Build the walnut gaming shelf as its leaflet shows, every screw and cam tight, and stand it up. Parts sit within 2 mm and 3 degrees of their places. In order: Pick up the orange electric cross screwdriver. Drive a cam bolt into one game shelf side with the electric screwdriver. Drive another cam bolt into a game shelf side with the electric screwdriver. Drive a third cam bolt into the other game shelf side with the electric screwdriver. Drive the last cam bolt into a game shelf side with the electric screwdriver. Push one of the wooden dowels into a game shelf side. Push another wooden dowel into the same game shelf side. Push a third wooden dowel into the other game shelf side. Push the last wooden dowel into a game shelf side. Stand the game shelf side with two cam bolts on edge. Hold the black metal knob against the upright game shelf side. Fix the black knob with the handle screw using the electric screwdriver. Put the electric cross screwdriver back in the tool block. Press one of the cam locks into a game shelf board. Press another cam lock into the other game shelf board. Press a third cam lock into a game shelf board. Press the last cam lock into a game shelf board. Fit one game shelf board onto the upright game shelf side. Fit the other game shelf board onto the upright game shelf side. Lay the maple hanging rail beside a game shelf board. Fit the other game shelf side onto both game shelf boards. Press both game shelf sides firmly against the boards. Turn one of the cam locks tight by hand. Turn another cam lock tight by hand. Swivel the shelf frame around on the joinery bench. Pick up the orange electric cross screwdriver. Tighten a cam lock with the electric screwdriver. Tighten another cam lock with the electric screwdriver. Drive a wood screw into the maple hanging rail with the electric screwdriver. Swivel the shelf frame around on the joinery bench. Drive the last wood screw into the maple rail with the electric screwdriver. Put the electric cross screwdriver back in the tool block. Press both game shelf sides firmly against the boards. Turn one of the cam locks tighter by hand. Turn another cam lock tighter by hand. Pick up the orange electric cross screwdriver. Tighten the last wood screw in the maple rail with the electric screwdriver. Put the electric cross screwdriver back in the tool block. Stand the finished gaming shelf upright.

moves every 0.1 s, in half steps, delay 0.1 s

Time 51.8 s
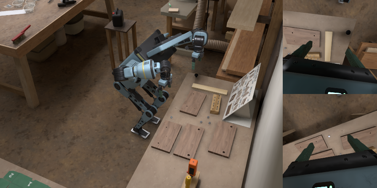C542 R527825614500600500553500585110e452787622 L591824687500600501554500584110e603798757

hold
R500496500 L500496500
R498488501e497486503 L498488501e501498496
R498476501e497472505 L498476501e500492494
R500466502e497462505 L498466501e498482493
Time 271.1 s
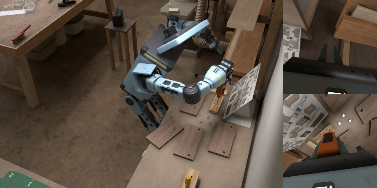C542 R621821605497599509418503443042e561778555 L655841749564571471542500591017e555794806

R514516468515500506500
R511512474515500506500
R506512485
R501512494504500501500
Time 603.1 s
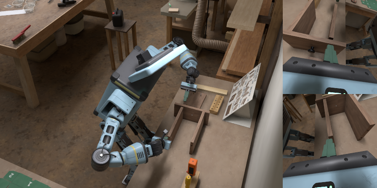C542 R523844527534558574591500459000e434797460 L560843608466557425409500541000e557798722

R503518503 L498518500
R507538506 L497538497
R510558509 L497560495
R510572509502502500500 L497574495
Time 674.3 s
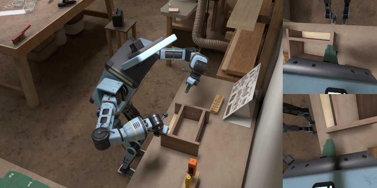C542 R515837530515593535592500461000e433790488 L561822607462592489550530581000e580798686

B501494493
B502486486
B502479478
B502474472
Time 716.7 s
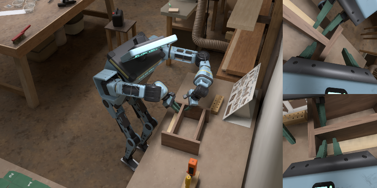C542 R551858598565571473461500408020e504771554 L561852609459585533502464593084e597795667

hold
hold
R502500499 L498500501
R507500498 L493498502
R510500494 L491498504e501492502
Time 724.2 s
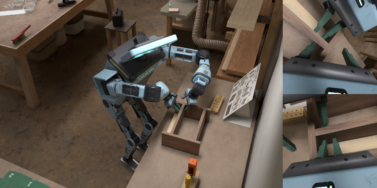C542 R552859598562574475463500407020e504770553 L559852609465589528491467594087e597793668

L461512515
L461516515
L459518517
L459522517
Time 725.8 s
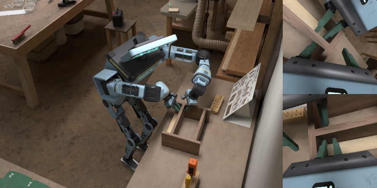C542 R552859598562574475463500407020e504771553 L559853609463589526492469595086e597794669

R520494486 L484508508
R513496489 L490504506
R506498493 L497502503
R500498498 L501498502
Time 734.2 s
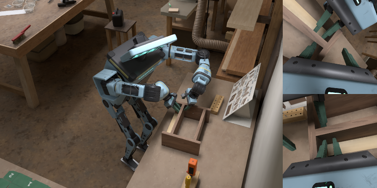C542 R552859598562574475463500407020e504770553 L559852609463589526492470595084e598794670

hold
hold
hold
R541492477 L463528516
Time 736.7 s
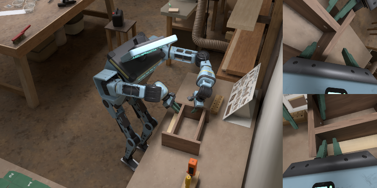C542 R551858598565571473462500408020e504771554 L574853603471591530499469595084e595793663

L512502495
hold
hold
hold
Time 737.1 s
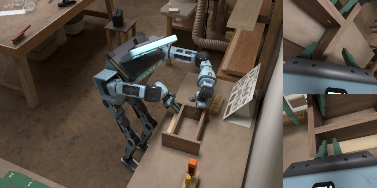C542 R551858598565571473462500408020e504771554 L576853602474592529499470595084e595792662

R501500496 L486500507500498506500
R500500494500498500500 L470500513503498511500e502502507
L454500519508496518500e502506509
L445498521509494521500
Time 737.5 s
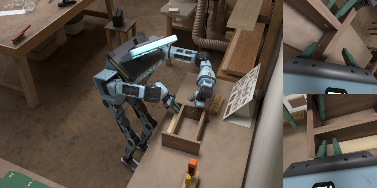C542 R551858597565571473463500407020e504771553 L571853604468590531500468595084e596793663

L452500521507496514500
L465500516
L477500511500500502500
L484500506
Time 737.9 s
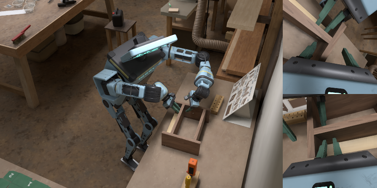C542 R550858597566571474463500407020e504771553 L562853608460585533500464593084e596795666

hold
hold
hold
R504500499 L496500501
R507500498 L491498502
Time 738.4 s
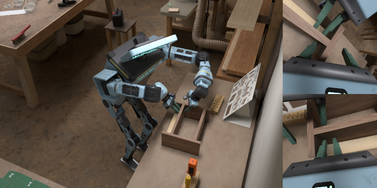C542 R551858597566571474463500407020e504771553 L561853608459585533501464593084e596795666

R512500495 L488498505
R516500494 L484498506
R521498491 L477496509
R528496486 L472496512
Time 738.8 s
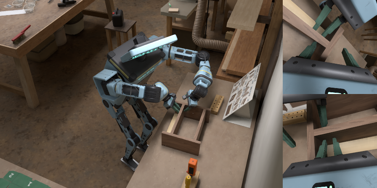C542 R551859597565572474463500407020e504771553 L560853609460586532499465594085e597795667

R535494484 L468494515
R540494479 L463494516
R543492478 L461494515503512511500
R543492476 L459496515
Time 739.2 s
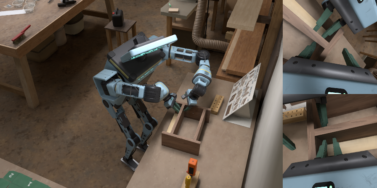C542 R552859598563574475463500407020e503771553 L559852609463588529492466594087e597794668

L459498517504516516507
L459498517
hold
hold
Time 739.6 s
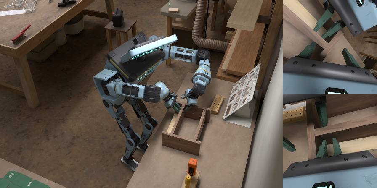C542 R552859598562575476463500407020e503770552 L559852609464589528490466594087e597793668

hold
hold
L459500515
R541492477 L459502515
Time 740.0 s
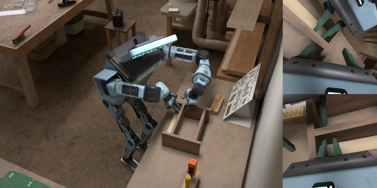C542 R552859598562575476463500407020e503770552 L559852609464589528490466594087e597793668

L459506515
L461510515
L461514515
L461518517
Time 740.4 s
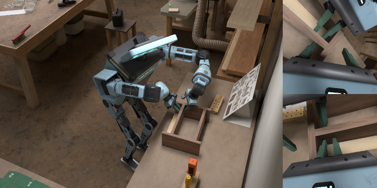C542 R552859598562574476463500407020e503770552 L559852609464589527491467594086e597794669

L461520517
L461522517
L461522517
L461522517
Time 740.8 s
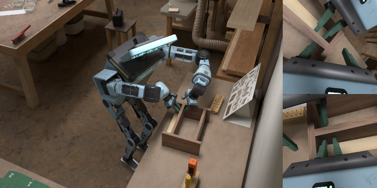C542 R552859598562574476463500407020e503770552 L559853609463589526491469595086e597795669

hold
hold
hold
hold
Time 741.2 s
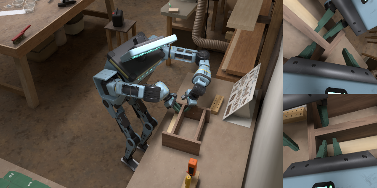C542 R552859598562574476463500407020e503770552 L559854608463589526491469595086e597795669

hold
R537494476 L465516518
R534494480 L471514517
R527494482 L478510513
R520494486 L485508511
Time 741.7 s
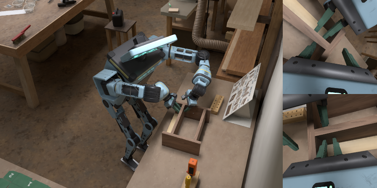C542 R552859598563573475463500407020e503771552 L559854608462588528494468594086e597795668

R513496489 L492504508
R506496493 L499502506
R500498498 L503498505
R496500501 L505496503
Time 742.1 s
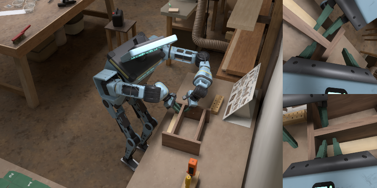C542 R552858597565572474463500407020e503771552 L560853608460586532499465594085e597796667

R493500502 L504496501
R493500502
hold
hold
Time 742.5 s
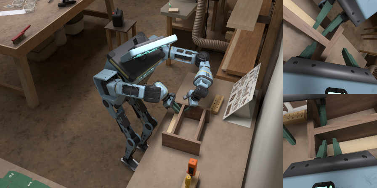C542 R551858597566571473463500407020e504771553 L561853609460585533501464593084e596796666

hold
R502500499 L495500503e501492502
R505500497e500492502 L488498505
R512500495 L486498507
R516498496 L482496506
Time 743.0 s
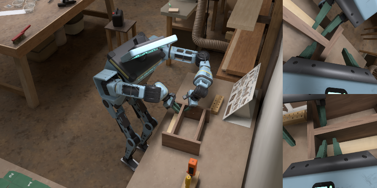C542 R551858597565571474463500407020e504770553 L560853609460586533500464593085e597795667

R521498491 L477496509
R528496486 L472496512
R533496482 L468498513
R540494479 L464496514
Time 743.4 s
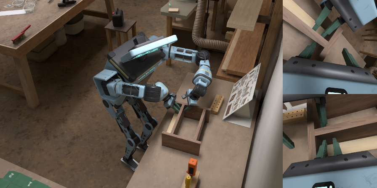C542 R552859598564573475464500407020e503770553 L559852609462587531495465594086e597794668

R542494480 L462496513
R543492478 L459496515
hold
L461498515504516517507
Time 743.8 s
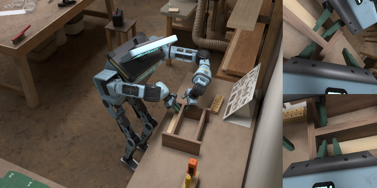C542 R552859598562574476464500407020e503770553 L559852609464589529492466594087e597793668

hold
hold
hold
hold
hold
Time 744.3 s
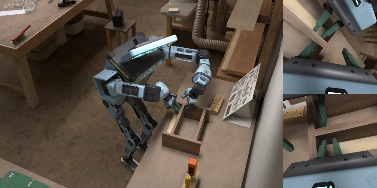C542 R552859598562574476464500407020e503770553 L559851609463589528491467594087e597793669

R539492477 L466504514
R534492480 L470504511
R527492482 L479502509
R520494484 L486502505
R513496489 L495500503
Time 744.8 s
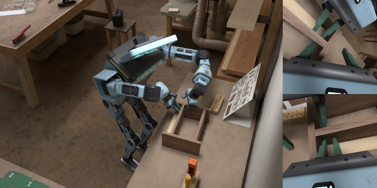C542 R552858597564573475463500407020e503770553 L560851609462587530495465594085e597794668

R506498493 L500500500
R500500498 L503506497
R496500501 L505510497
R493500502 L502510499
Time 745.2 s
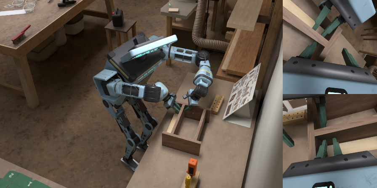C542 R552858597565571474463500407020e504770553 L560852608460585533500464593084e597795666

R493500502 L500508498
hold
L500502500
hold
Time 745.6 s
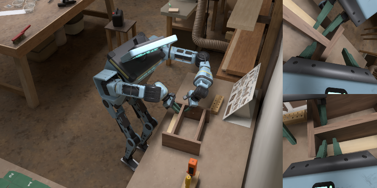C542 R551858597566571473463500407020e504771553 L561853608459585533501464593084e596796666

hold
R502500499 L495500503
R507500498 L489498503
R512498495 L484496504
R514498493 L482496506
